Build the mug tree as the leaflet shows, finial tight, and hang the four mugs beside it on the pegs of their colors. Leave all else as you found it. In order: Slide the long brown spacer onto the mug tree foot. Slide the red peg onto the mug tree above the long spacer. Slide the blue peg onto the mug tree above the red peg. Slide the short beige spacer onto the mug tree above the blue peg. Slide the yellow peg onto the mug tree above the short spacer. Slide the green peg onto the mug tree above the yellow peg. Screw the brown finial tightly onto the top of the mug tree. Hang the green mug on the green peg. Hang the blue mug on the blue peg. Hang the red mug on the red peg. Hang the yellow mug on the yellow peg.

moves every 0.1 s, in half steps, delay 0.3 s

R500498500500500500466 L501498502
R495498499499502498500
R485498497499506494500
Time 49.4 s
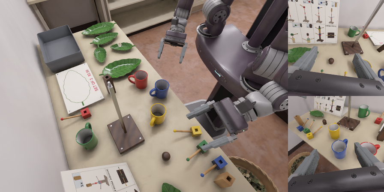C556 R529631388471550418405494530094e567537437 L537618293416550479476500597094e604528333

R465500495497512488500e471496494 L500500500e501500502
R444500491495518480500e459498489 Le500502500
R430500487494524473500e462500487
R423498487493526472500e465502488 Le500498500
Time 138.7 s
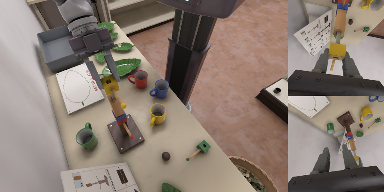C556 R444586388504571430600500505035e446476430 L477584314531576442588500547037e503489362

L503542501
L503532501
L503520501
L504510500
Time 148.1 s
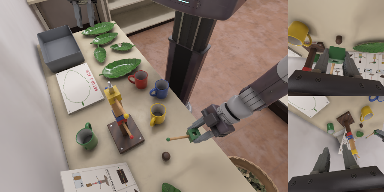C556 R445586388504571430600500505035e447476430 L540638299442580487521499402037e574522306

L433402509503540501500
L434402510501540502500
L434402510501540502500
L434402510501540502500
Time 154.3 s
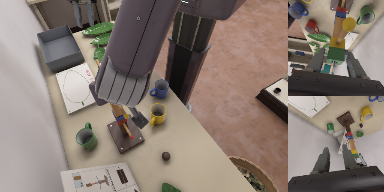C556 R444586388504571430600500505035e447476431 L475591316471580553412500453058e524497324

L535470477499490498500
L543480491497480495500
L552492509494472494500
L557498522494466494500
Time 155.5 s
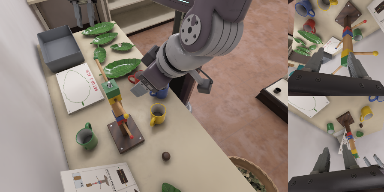C556 R444585388504571430600500505035e447476431 L500585317459586530444501417063e541476330

L537528504498464489500e506506499
L532530500500464488500e501508495
L528532496501462490500e497516490
L524536490501462490500
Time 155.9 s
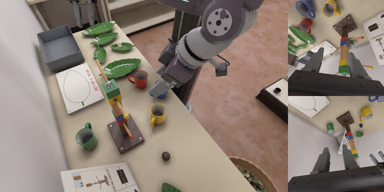C556 R445586388504571430600500505035e446476430 L509589319457589516468502405063e545473331

L523538489501462490500
L522538490501464490500
L522538490501464490500
L523538491501462490500
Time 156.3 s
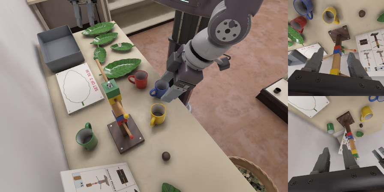C556 R444585388504571430600500505035e446476430 L516598317462592504499504400063e545477328

L523538491501462490500
L524538490501462490500
L523538489501462490500
L523536489501462490500
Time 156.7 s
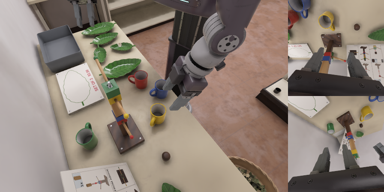C556 R444585388504571430600500505035e446476430 L520605315468595497522505403063e544482327

L522538490501462490500
L518538487502462492500
L513542483504462491500
L510544478505462493500
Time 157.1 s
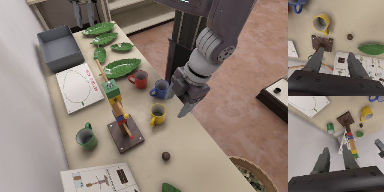C556 R444585388504571430600500505035e446476430 L524614313476597491548504413063e542489326

L505548476505462493500
L500548472505462493500
L495552468506462494500
L491552464507464496500
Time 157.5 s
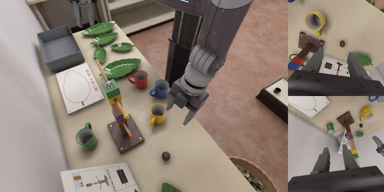C556 R444585388504571430600500505035e446476430 L527623310485598488571502429063e540497324

L488552463507466496500
Re501500502 L485550462508468498500e477552460
L487542466506472499500
L491534473504476500500
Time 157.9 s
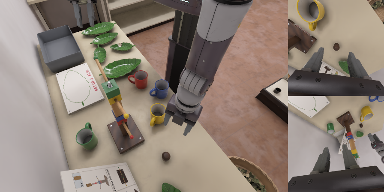C556 R444585388504571430600500505035e446476430 L526634303493599490587502451063e537509320

L492528479503480501500e492532482
Re500500500 L493526483504482500500e493532483
L490532478504478500500e497542490
Re494500497 L487542470506472499500e498560492
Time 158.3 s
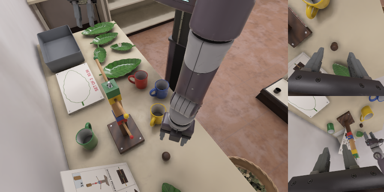C556 R444586388504571430600500505035e446476431 L523645295497600494596501473063e532520313

L488540472505474497500
L491528477503480498500
L496514489
L501504497500496500500
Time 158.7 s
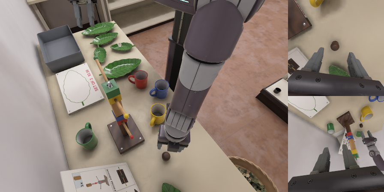C556 R445585388504571430600500505035e446476431 L521651291499600498599501487063e532527311

hold
hold
L501502502
L500520504
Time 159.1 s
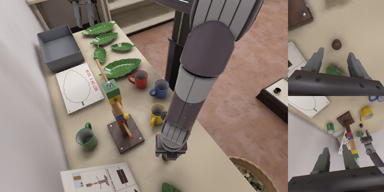C556 R444586388504571430600500505035e446476430 L519655288500600500600500497063e532533311

L502542508
L502558508
L503564505
L502556503499500503500
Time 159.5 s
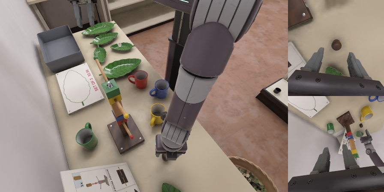C556 R444585388504571430600500505035e446476430 L519657288500600500600500497063e532535312

L501544502
L502526499
L502514499
L501506502
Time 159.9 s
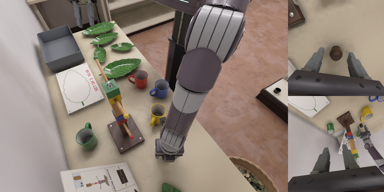C556 R444585388504571430600500505035e446476430 L520670289500600500600500497063e533549314

hold
hold
hold
L501498502500500500460
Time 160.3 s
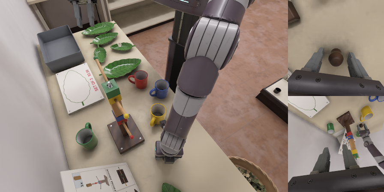C556 R445585388504571430600500505035e446476430 L520674289499600500600501497063e534553315

L501498502500500500460
L503498501500500500460
L503498501500500500466
hold
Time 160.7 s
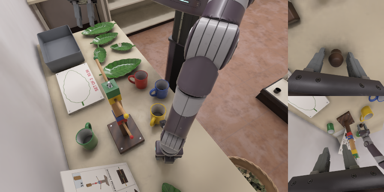C556 R444585388504571430600500505035e446476430 L519674289500600500600500497042e534554315

hold
L501484502
L499466503
L496440505500498500500
L494422513500496500500
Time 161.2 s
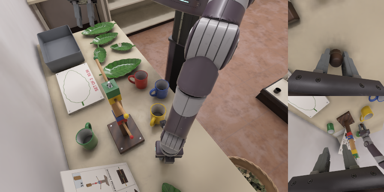C556 R445586388504571430600500505035e446476430 L520674289500600500600500497033e534552315

L487404521500492500500
L482394529502488499500
L481390532502486499500
L480390533502486499500
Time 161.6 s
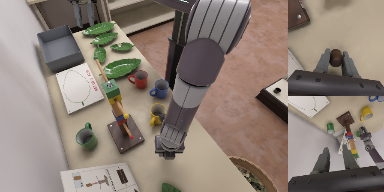C556 R445586388504571430600500505035e446476430 L518661290499600499600501499033e532541313

L479390531502486499500
L481390532503486501500
L481390532503486501500
L481392532502486499500
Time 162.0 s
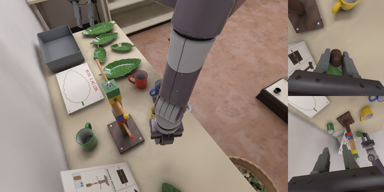C556 R444586388504571430600500505035e446476430 L514639297500600499600500508033e527518315

L480392530502486499500
L480392530502486499500
L479392531503486501500
L477392532503486501500
